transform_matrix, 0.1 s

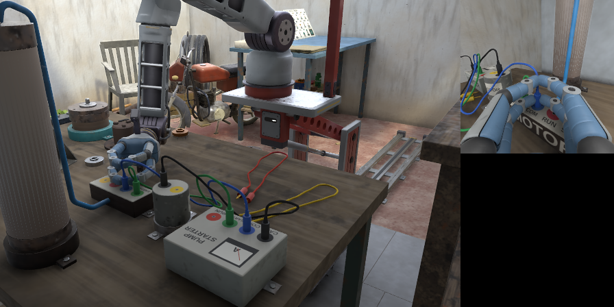R 970 105 72, 81 59 -1, 59 -81 0, 0, tips 18 -2 146, 18 7 148, -18 10 145, -18 -10 146. Camera 1405 703 395, -73 -57 -38, -61 80 -1
matrix: 0.012 0.586 0.810 0.970 0.004 -0.811 0.586 0.105 1.000 -0.004 -0.012 0.072; gripper: 0.000; thumb: 0.018 -0.002 0.146; index: 0.018 0.007 0.148; middle: -0.018 0.010 0.145; ring: -0.018 -0.010 0.146

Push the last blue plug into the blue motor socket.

matrix: 0.013 0.585 0.811 0.970 0.004 -0.811 0.585 0.105 1.000 -0.005 -0.013 0.067; thumb: 0.018 0.025 0.126; index: 0.018 -0.035 0.114; middle: -0.018 -0.028 0.119; ring: -0.018 0.028 0.118
